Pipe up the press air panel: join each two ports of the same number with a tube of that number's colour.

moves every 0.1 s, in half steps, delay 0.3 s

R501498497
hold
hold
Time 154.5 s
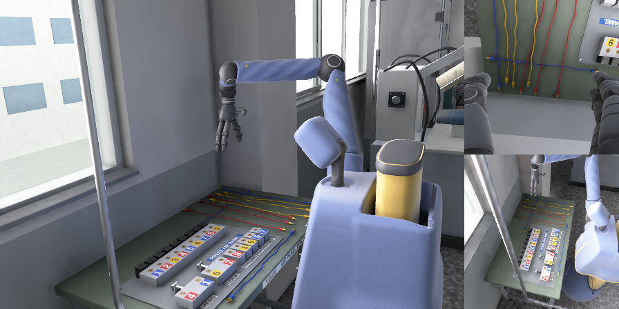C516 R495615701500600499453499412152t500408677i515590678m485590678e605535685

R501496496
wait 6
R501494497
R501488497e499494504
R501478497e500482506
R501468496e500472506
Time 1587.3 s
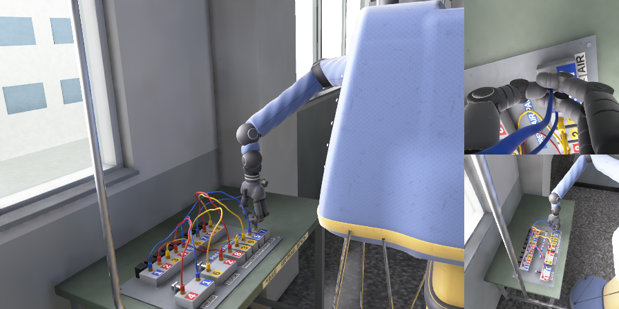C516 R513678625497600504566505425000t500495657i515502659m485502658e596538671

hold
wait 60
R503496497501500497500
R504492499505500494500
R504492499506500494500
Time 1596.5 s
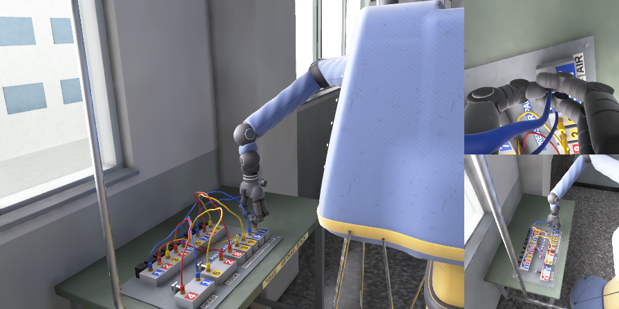C516 R513678624501600503566502425000t500495657i515502659m485502658e594539671

R501498497t500506496i500497498m500496498
R503500497t500498499i500505500m500504500
Rt500492500i500509501m500510501
R503498495t500492500i500509501
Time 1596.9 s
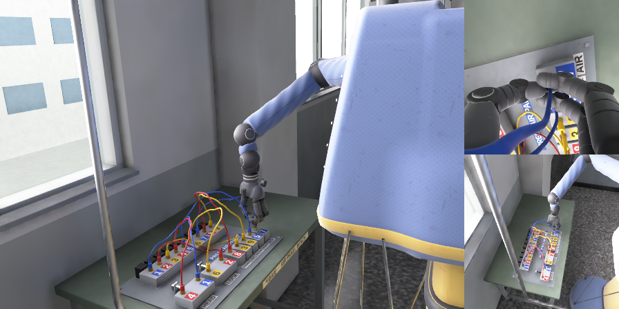C516 R513678624501600503566502425000t500494658i515502659m485502659e594539671

R504498492m500507501
R505498494i500504500m500504500
R505498496i500503500m500503500
hold
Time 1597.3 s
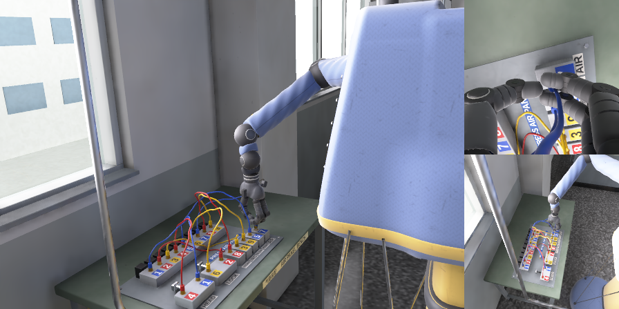C516 R514679624501600503566502425001t500487658i515510660m485511660e594539671

R503498495i500502501m500501500
Rm500499500
hold
hold
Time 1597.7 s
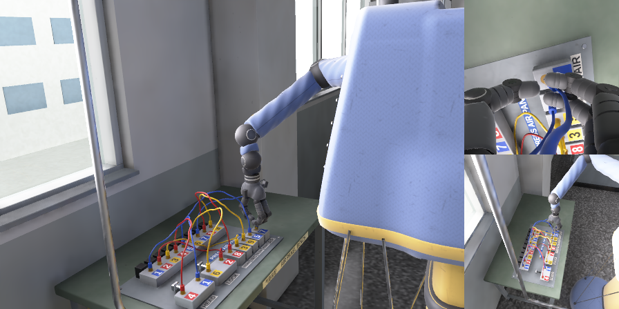C516 R514679624501600503566502425005t500486658i515514660m485514660e595539671

Ri500500501
hold
R499498498i500499500
R498498501
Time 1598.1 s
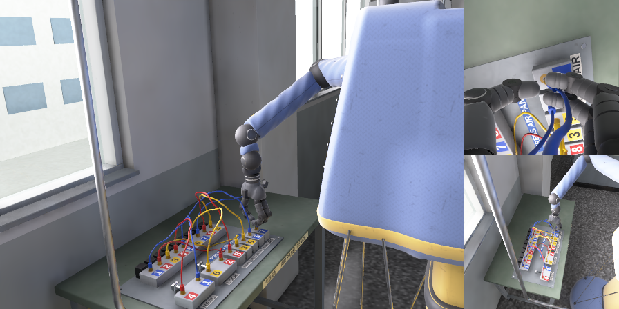C516 R515679623501600503566502425005t500486658i515514660m485513660e595539671

R497496503
R495496504
R494496502
R494494502
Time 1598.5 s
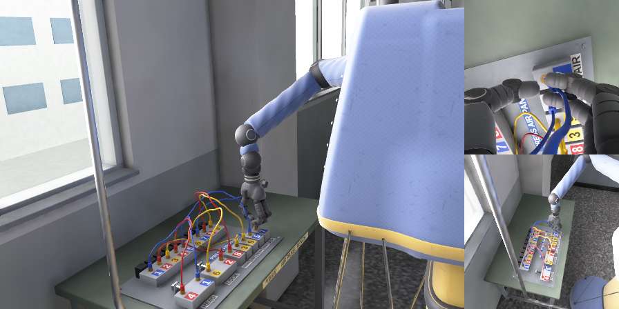C516 R514679624501600503566502425005t500486658i515513660m485513660e594539671

R496494501
R499492498
hold
hold
